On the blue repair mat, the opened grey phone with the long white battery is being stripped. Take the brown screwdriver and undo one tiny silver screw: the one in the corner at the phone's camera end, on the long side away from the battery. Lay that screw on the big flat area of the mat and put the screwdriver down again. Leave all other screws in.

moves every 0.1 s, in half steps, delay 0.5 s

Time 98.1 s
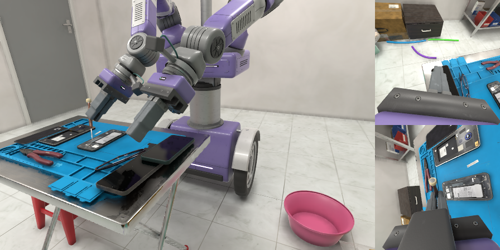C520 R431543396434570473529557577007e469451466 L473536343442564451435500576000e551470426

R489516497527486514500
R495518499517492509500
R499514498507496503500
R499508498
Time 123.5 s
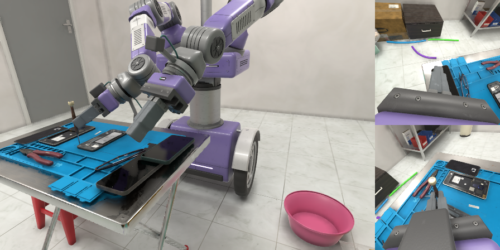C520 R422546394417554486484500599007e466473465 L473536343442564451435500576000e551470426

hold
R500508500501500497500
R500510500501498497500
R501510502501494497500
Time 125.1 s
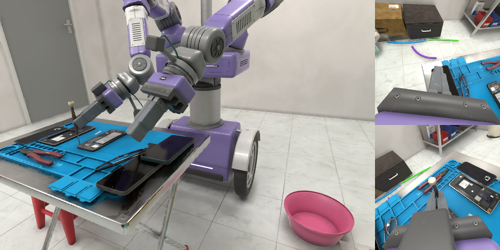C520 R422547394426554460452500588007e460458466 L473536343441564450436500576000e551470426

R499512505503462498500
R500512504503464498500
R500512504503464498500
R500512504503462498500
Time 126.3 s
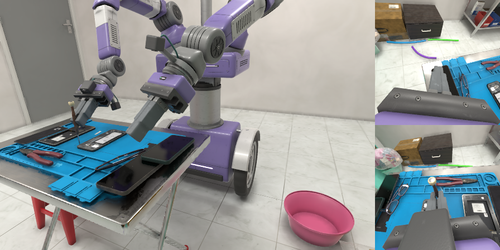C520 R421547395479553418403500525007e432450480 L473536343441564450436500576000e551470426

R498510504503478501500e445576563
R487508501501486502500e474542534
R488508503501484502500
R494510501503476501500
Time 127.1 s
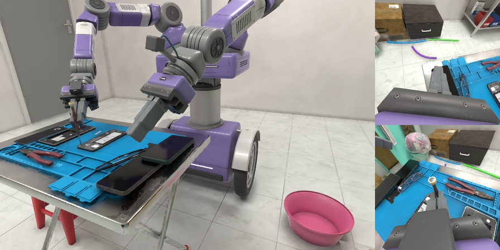C520 R421547395518554417402501479007e409468501 L473536343442564451435500576000e551470426

R500508500501470502500
R500508500501478502500
R501508502501484502500
hold
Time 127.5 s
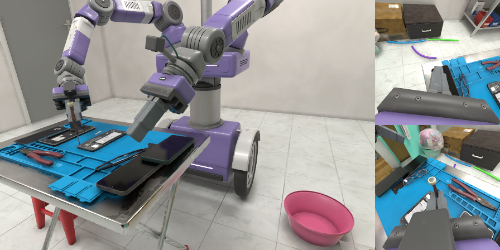C520 R420547395536553423409500458007e417464491 L473536343442564450435500576000e551470426

hold
R501508502503500501500
hold
hold
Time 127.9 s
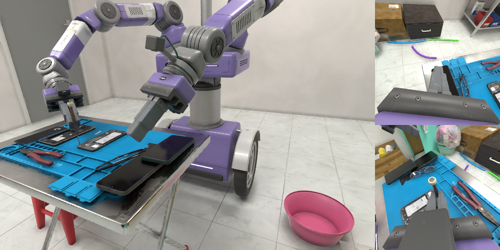C520 R420547395551554433420500439007e421472486 L473536343442564450435500576000e551470426

R500502500
R500496500
R500494500
R500494500
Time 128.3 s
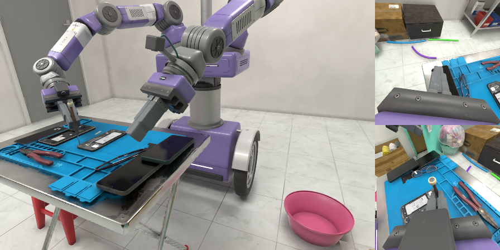C520 R420547395553554435423500437007e422474486 L473536343441564450435500576000e551470426

R502496499500506500500
R502498499500512500500
R502498499500524500500
R500500500500536500500e471456529
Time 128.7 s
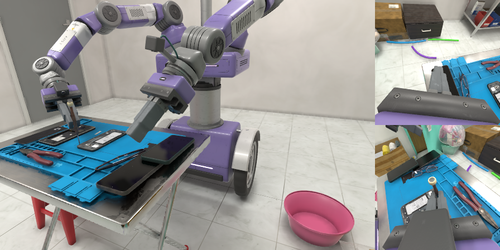C520 R420547394553555435423500437007e422473485 L473536343442564451435500576000e551470426

R501500502500542500500
R501500502500544500500
R499498498498542501500e453514558
R497500499498530501500e455542557
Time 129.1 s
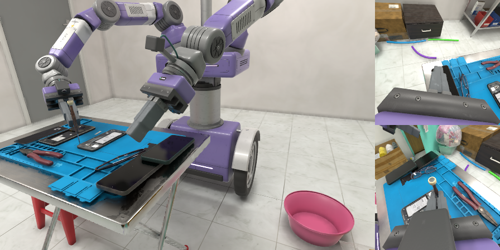C520 R421546394550555433420500440007e422470486 L473536343442564451436500576000e551470426

R508504505503516498500
R514502503503510498500
R503498498500514500500
R492496498499518503500e535452461
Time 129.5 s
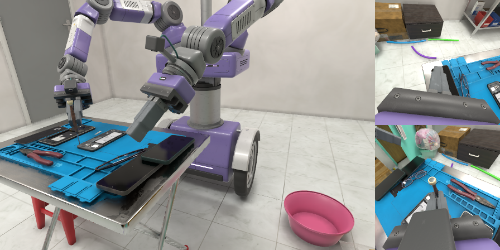C520 R421546394525554420405500470007e415462494 L473536343441564451436500576000e551470426

R493498500499518503500
R496500500500518500500
R497502499500518500500
R498500501500518500500
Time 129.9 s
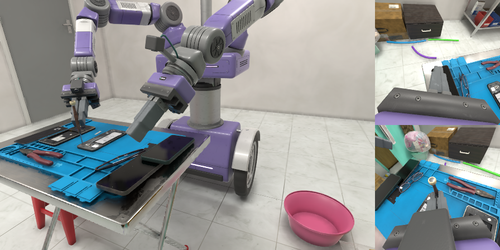C520 R423546395515555418402501483007e410465499 L473536343442564450435500576000e552470426

R502500499500526500500
R501500497500542500500
R501500497501554502500
R500500500501560502500
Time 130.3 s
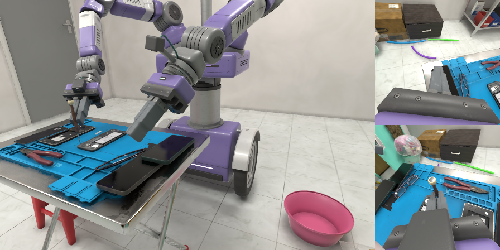C520 R421546395504555417400501496007e417456492 L473536343442564451435500576000e551470426

R500500500500564500500
R500500500500566500500e598506453
R502500499500570500500e576524464
R503502498500572500500e562540470
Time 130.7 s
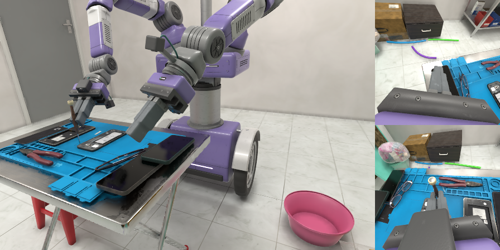C520 R421546394488555417401501515007e428451484 L473536343442564450435500576000e551470426

R504504500502568499500
R504504500502564499500
R503506501500556500500
R503506501500548500500
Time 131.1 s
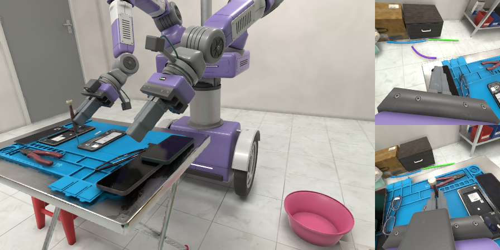C520 R421545394448555434422500563007e449449472 L473536343442564450435500576000e551470426

R503504501500534500500
R500502500499520498500
R500500500499510498500
R500502500500504500500
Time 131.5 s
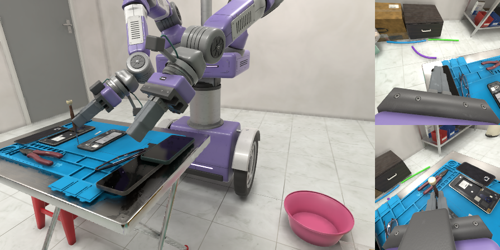C520 R422546394423555468461500592007e460459466 L473536343442564450435500576000e551470426

hold
R499504498
hold
hold
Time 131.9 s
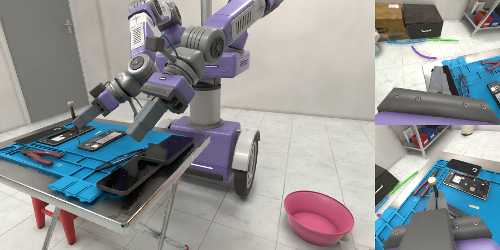C520 R422547394418556486483500598007e465472465 L473536343442564450435500576000e551470426

hold
hold
R500502500
R500498500
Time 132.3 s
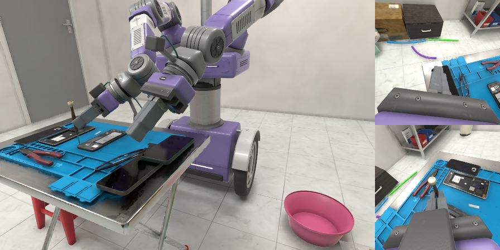C520 R422547394418555486484500599007e466474465 L473536343442564450435500576000e551470426

hold
R498500501
hold
R500502500
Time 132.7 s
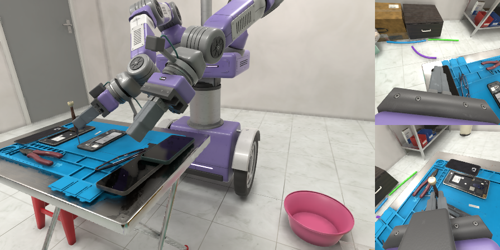C520 R422547394418555486484500599007e466474465 L473536343441564451435500576000e551470426

hold
R500504500
hold
hold
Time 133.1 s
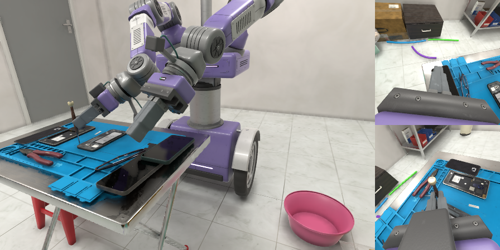C520 R422547394418555486483500599007e466473465 L473536343442564451435500576000e551470426

hold
hold
hold
R500506500
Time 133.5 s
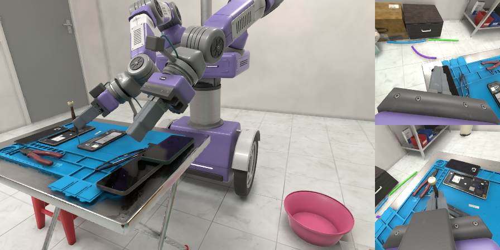C520 R422547394418555486483500599007e466473465 L473536343441564450435500576000e551470426

R500508500
R500508500501496497500
R501510502501490497500
R501510502501482497500
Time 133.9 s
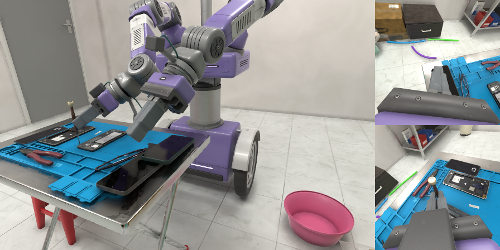C520 R422547394418555486483500599007e466473465 L473536343441564450435500576000e551470426

R501508502501476497500
R501508502501474497500
R499508503501470497500
R499508503501468497500
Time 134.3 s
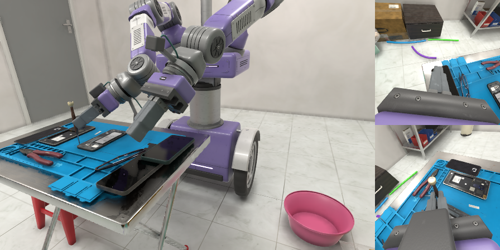C520 R422547394418555486483500598007e465473465 L473536343441564450435500576000e551470426

R500510504501468497500
R500510504502468499500
R499508503503468498500
R499508503503468498500
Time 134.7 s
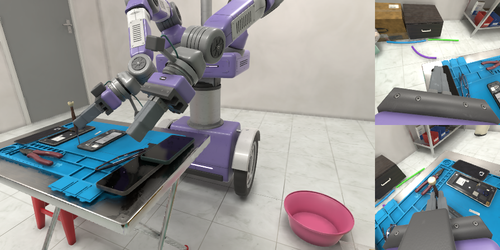C520 R422547394422555470465500594007e462464465 L473536343441564450436500576000e551470426

R499510503503468498500
R499510503502472499500
R500510504502476496500
R500510504502480496500
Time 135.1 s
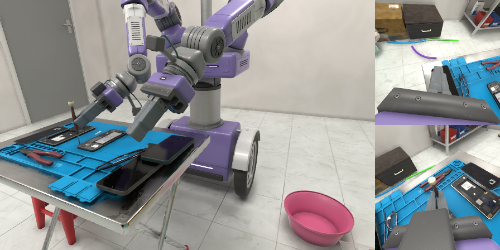C520 R422547394431554452443500582007e459456467 L473536343441564450436500576000e551470426

R502510503503486498500
hold
hold
R501510502503494498500
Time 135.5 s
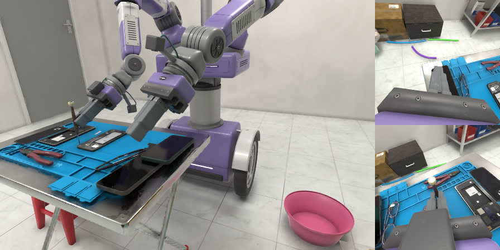C520 R422547395443554439427500568007e454451469 L473536343441564450436500576000e551470426

R499510503502490496500
R499510503501484497500
R500510504502478499500
R499510503503474498500
